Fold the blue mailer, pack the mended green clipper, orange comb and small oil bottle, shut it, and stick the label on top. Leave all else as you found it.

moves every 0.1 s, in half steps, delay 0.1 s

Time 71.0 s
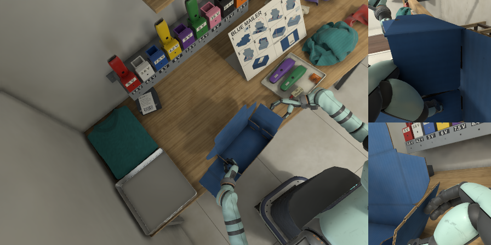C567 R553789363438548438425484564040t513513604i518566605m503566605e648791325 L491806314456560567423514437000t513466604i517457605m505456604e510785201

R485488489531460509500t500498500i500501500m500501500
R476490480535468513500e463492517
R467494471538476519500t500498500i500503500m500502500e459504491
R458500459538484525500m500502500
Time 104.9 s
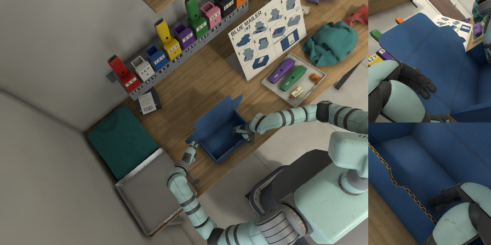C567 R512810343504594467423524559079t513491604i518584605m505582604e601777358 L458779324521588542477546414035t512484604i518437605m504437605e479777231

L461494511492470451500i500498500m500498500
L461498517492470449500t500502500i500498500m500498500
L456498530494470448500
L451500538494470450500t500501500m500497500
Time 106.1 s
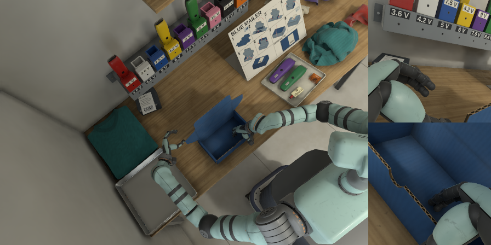C567 R512810343504594467423524559080t513491604i518584605m504582604e601777358 L442778342567546558561510421044t512489604i518432605m504432605e473773244

L536500471
L542502452t501501500i500499500m500499500
L551504458
L556506475
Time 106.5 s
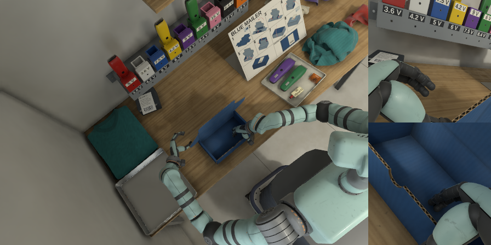C567 R512810343504594467423524559079t513491604i518584605m505582604e601777358 L450778337567547558561511422043t512488604i518432605m504432605e477776236

L558504501
L556498521t501501501i500503500m500503500
L545494528t501498500i500502500m500501500e511512513
L532494527t501491500i500506500m500503500
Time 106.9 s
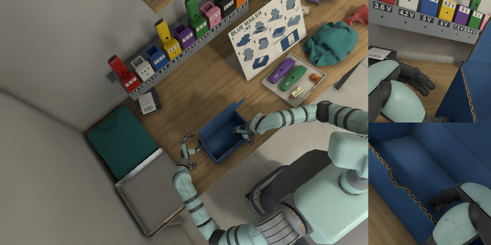C567 R512810343504594467423524559079t513491604i518584605m505582604e601777358 L462779336567547558561511422042t512487604i518432605m504432605e482779230

L522494524t502481497i499512499m500506499
L518496521t502479496i499513498m500507499
L513498517t503477492i499516496m500509498
L513498515t503481493i500515496
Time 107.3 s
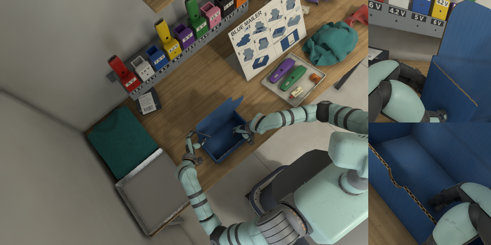C567 R512810343504594467423524559079t513491604i518584605m505582604e601777358 L467778341567547558561511421023t513474603i517440605m504438604e483780234

L513498515i500514496m500505499
L511496515t501488495i500516495m500507498
L509496511t501490496i500515495m500508498
L509496511t502489496i500515495m500507499
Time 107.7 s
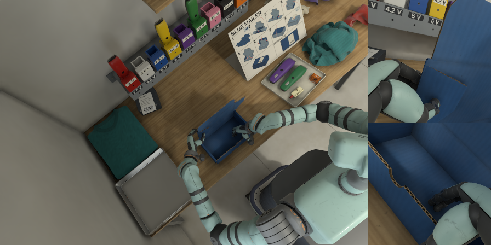C567 R512810343504594467423524559080t513491604i518584605m504582604e601777358 L469778344567546558561511421003t513462599i517448603m504445603e483781236

L511496509t503487495i500516494m500506499
L511498509t503486494m500506499
L509498509t503485493i499516494m500507498
L509498507m500508498
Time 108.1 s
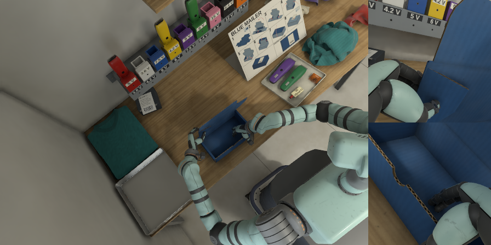C567 R512810343504595468423524559079t513491604i518584605m503583603e601777359 L469778345567546558561511422001t512463600i518450603m504448603e483781237

L508498505t504484493i499516493m500508497
hold
hold
L511502493t502492496i501509497m500504498
L515504483t500500499i501500500m500501500
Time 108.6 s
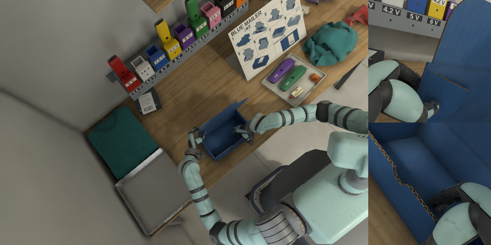C567 R512810343504595468423524559079t513492604i518584605m503583603e601777359 L469778346567546558561511422001t511463601i515450604m503448604e483781237

L510502477t500501500i500499500m500499500
L498502474t501500500m500501500
L479502470t501500500m500501500
L465500465496500500500i500502499m500502499
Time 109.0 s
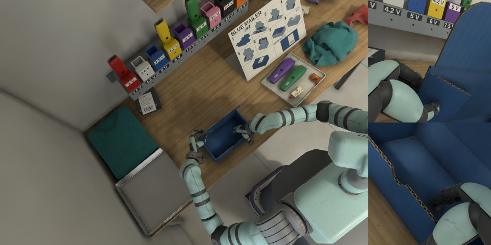C567 R513810343504594467423524559079t513492604i518584605m504582603e601777358 L470779341567546558561511421007t510465601i515447604m503444605e484781233

L466500455486496503500t501508501i500496500m500496499e485480467
L477502444475494508500t501509502i501497500m501498499
R504512498 L510504427463490513500t501515502i501491500m501492500
L542506420453490516500t501509502i502495501m500497501
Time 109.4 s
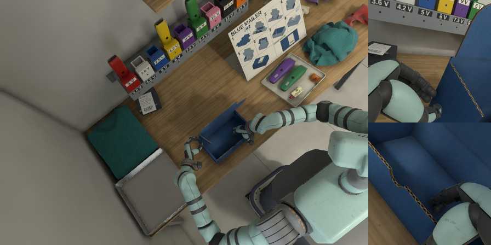C567 R513810343504594467423524559079t513491604i518584605m504582604e601777358 L464780332564554555563505422015t511470602i515443604m503442604e481777225

L555510443454504522500t501512502i502491501m500493501e468438454
L558512473456520526500t501506501i502497500m500497500e456446502
L566512503458530528500t501510501i501493500m500492500e445454541
L576512520460534527500t500503500i500499500m500498500e444462573
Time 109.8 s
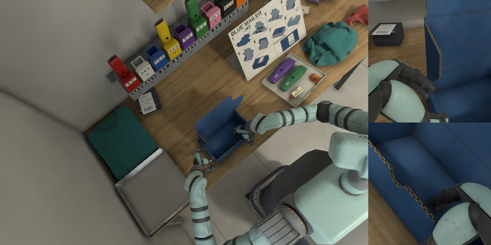C567 R513810343504594467423524559079t513492604i518584605m504582603e601777358 L474783319554578532562489422035t512483604i517435605m503436605e474764215

L572516526462536527500t500507500i500494500m500494500e450470594
L562522527464534527500t500503500i500498500m500498500e462482603
L540536523474526520500t500508500i500492500m500493500e485502580
L517550517485516511500t500512500i500489500m500489500e506522546
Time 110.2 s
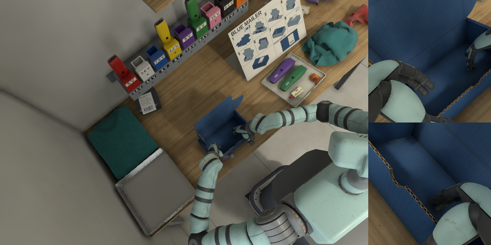C567 R513810343504594467423524559079t513491604i518584605m504582604e601777358 L489788322539592495544477413046t512489605i517430605m503430605e464758234

L503566512492506505500t500516500i500487500m500485500e521538516
L499574510i500492500m500490500
L500564506i500496500
L500550502
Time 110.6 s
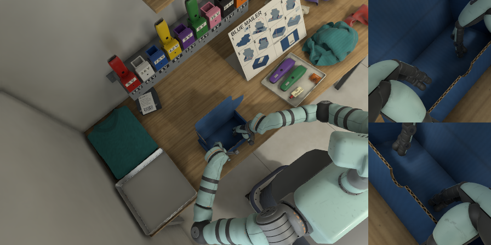C567 R513810343504594467423524559079t513491604i518584605m504582604e601777358 L491802325533593485539472412075t512504605i518417605m503417605e467765240

L500536500
L502526500
L502520498
Lm500497501
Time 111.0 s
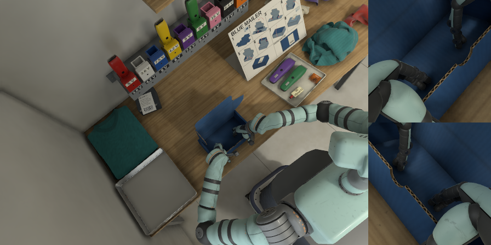C567 R513810343504594467423524559079t513491604i518584605m504582604e601777358 L491809326532594487540474412077t512506604i518416605m504418604e470769239

Lt500499500m499496502
Lm499495502
R502510500
R502500500t499500500m499502502 Lt500499500m498493503
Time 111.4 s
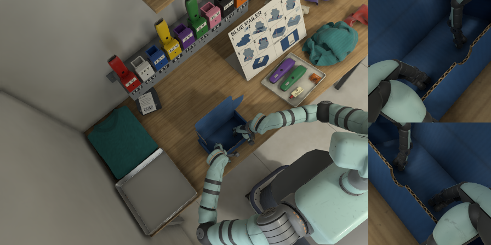C567 R513810343504594467423524559079t513492604i518584605m504583604e601777358 L491810326531594488540475412076t513506604i518416606m504419604e470769238

R502488498t500499500i500502500m499504502
R500478500i500503500m499504501 Lm498492503
R500466500t500501500i500501500m500501500 Lm498490502
R508434499498502498500 Lm498489502
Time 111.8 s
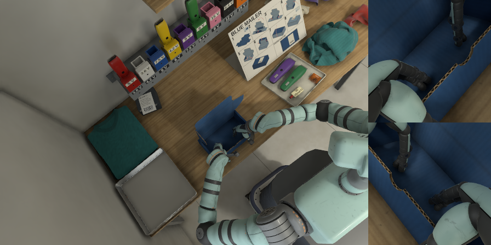C567 R513807342506594466423526558080t513491604i518587605m504587605e600776359 L490810326531594488540476412074t513505604i518416606m504420605e470769238

R516404499496508498500t500503501i500499500m500498500 Lm497488501
R518410504490514501500t500505501m500499500 Lt500501500m497487501
R517432511484522503500t500510502i500496501m500497500 Lm497486501
R517450517475534508500t500501500i500499500m499500500
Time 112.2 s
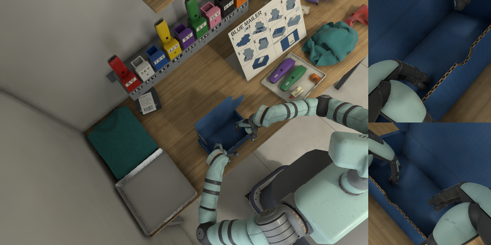C567 R516789343502592460428529563077t513495605i518585605m504585605e598772363 L491809326531594488540476412075t513506604i518416606m504419605e470769238

R518462521465544511500t500505501i500496501m500497500 Lm497485500
R520470524461548513500t500498499i500500499 Lm497484500
R520476526461548513500t500502500i500499500m500498500 Lm497484499
R518480527461548513500t500511501i500493501m500496500 Lm497483499
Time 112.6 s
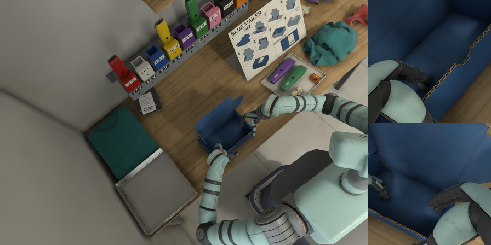C567 R520781347477578441448541575070t513499605i518582606m504582605e605773365 L491809326531594488540476412076t513506604i518416606m504419606e470769238

R516482527461548513500t500500499i500498500m500498500e539528483 Lm497482499
R514484527461548513500t500503500i500497500m500498500e536530477 Lm497482498
R514486527461546513500t500494499i500503499m500499500e534528475 Lm497481498
R512486527461548513500t500499500i500501500m500498500e530528473 L502518498m497481498
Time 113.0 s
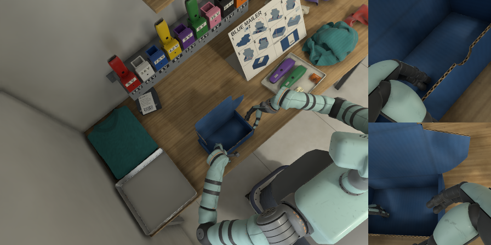C567 R522777352447555435471560574064t513503605i518578606m503580605e614778362 L491809326531594488540476412076t513506604i518416606m504418606e470769238

R508484525459546511500t500505500i500498500m500497500e522524474 Lm497480498
R502482530452534504500t500499500i500501500m500499500 Lm497480497
R495480535448518496500t500497499i500501499m500502500
R486480545441508493500m500502500 Lm497479497
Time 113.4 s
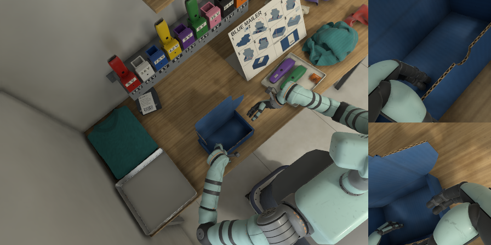C567 R524772358426530439487582556063t513503605i518579606m504578605e619782358 L491809325531594488540476412077t513506604i518416606m503417605e470769238

R480478554439504491500t500496499m500502500e477466536
R477476558439504491500i500501500e471462535 Lm497479497
R475476558437504491500t500498500i500502500m500502500e469460535
R475480556437504491500e466460529 Lm498478496
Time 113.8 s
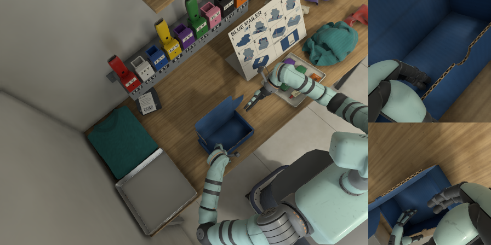C567 R519766369425505434495599513069t513498604i518580605m503580605e614775366 L491809325531594488540476412077t513506604i518416606m503417605e470769238

R476484550439504491500t500498500m500502500e466464523
R479488538439504491500i500501500e469472517 Lm498477496
R482492526441504491500e475482508
R479496508457502494500
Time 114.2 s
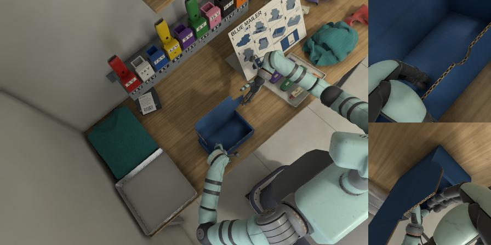C567 R515762379423479440501594466073t513496604i518582605m503582605e607767371 L491809325531594488540476412077t513506604i518416606m503418605e470769238

R471500486478502496500
R453500466
R438500455 Lm498476496
R442500459502502502500
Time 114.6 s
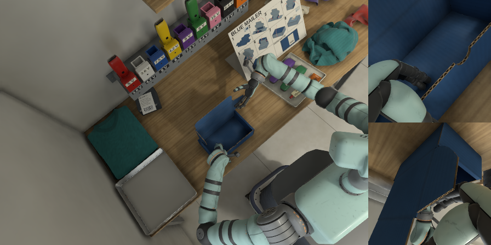C567 R507762375422472444503587452074t513496604i518583605m503582605e601766370 L491809325531594488540476412077t513506604i518416606m503417605e470769238

R459500469508504505500t500503500i500497500m500497500
R484500479525510514500t500506501i500496501m500498500 Lm497476495
R503500484542516525500t500513501i500492501m500496500
R513500483551520530500t500523500i499486501m500493500 Lm497475495
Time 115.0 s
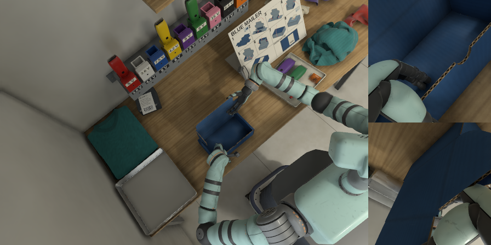C567 R500762368421474445494593464068t513499605i518580606m503580605e597769366 L491809325531594488540476412077t513506604i518416606m504417605e470769238

R514500481551520530500t500523499i499485500m500492500e550546474
R513500485548518528500t500530495i500480498m500488499e544538476
R507502489544514524500t500525493i501480496m500487498e527536468
R501506494542512523500t498513496i502487498m500491499e521530466 Lm498479496
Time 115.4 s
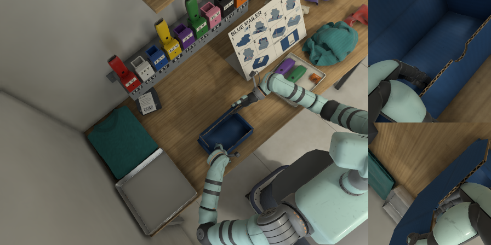C567 R503762364419476447470596502033t517522604i515565606m504570605e607779360 L491809325531594488540476412078t513506604i518416606m503414604e470769238

R500510496542510523500t496502499i501496499m500497500e526522478 Lm498479497
R500510498544508522500t495495502i501503501m500501501e522520480 Lm498480497
R498510498550506520500t494490502i501505501
R498510500555504515500t494487502i501507501m500501501 Lm498482498
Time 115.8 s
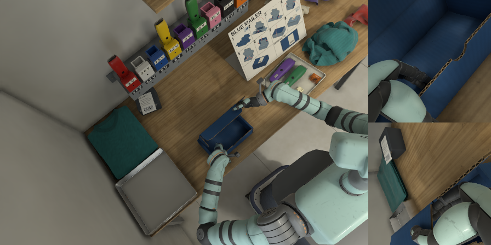C567 R504764362419480445457584534023t518526603i515558604m504564605e612784354 L491809325531594488541476412079t513506604i518416606m503414604e470769238

R498510502561500513500t494492501i502503501m500498500
R498510504563502511500t494495501i502502501 Lm498483498
R500510504563504509500t495499500i503499500m500498500
R498512504561508507500t496502500i502500500m500501500 Lm498483498
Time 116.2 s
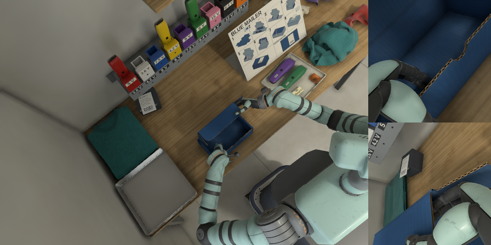C567 R504766362419499442451556567035t517515605i516561605m504563605e614786351 L491809325531594489540476412079t513506604i518416606m503414605e470769238

R496512504559510505500t497514498i501494499m500497500e511510483
R496512504559512505500t498525494i500487497m500494499e510510481 Lm498484498
R497512506557512505500t499530489i500482494m501492497e511508485 Lm498484499
R497510506534508503500t499524490i500487495e508504495
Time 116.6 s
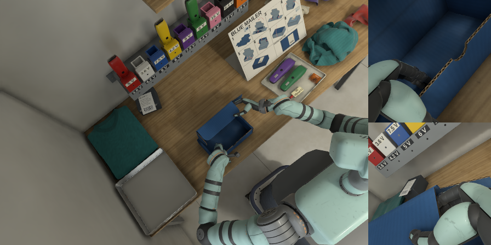C567 R504769362414520453456518588016t517527603i517553603m503559604e616789347 L491809325531594489541476412079t513506604i518416606m503414605e470769238

Rt498518492i500488496m500493498 Lm498485499
Rt496512496i500491498m500496500
Rt495508498i500493499m500499501
Rt495503500i501497500m500502502
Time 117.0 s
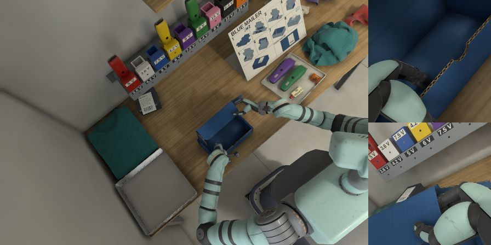C567 R504770363413523456457509590005t519533601i516550603m504551602e618789347 L491809326531594489541476412078t513506604i518416606m504415605e470769238

Rt494499500i501499500m500504501
Rt494496501i501501501m500504502
Rt494494501i501502501m500504501
R496500502t494494502i501503501
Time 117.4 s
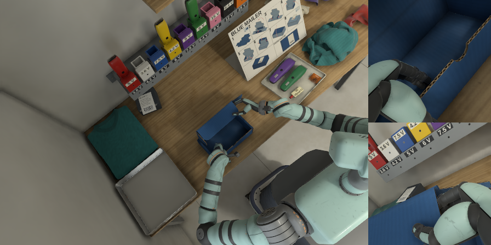C567 R504770363413523456457510590011t518530602i517552604m504555604e618789347 L491809326531594489541476412078t513506604i518416606m504415605e470769238

R496502504t494494501i501503500m500502500
Ri501503501m500502501
Rm500503501
Rt496499500
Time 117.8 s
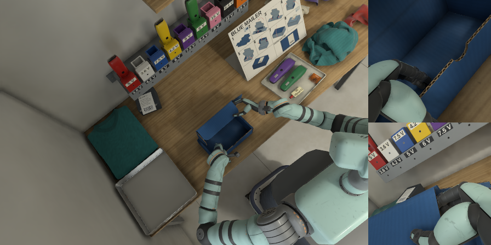C567 R504770363413523457458509590020t516524604i518556605m504557605e617789347 L491809325531594489541476412078t513506604i518416606m504415605e470769238

Rt497502500i500498499
R508498505498496494500t498501500i500499499m500501500 Lm498485499
R529494512491486487500t500501500i500499500m500499500
R550494524493480487500t500499500i500502501m500500499
R564498541503480494500t500498500i500503501m500501500
